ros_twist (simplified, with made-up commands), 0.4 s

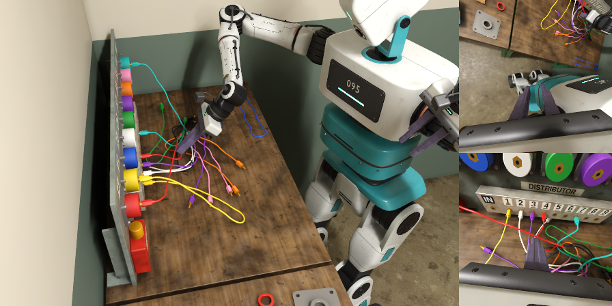R 531 -303 93, 62 -24 -75, -36 -93 0, 0. L 164 221 340, 3 -41 -91, 4 -91 41, 28. Base. Camera 896 660 953, -37 -66 -65, -87 49 0

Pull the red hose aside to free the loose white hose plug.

right_twist: {linear: {x: 0.121, y: -0.042, z: -0.016}, angular: {x: 0.01, y: -0.01, z: -0.06}}
right_gripper: {position: 0.000}
left_twist: {linear: {x: 0.000, y: 0.000, z: 0.000}, angular: {x: 0.00, y: 0.00, z: 0.00}}
left_gripper: {position: 0.029}
cmd_vel: {linear: {x: 0.000, y: 0.000}, angular: {z: 0.000}}
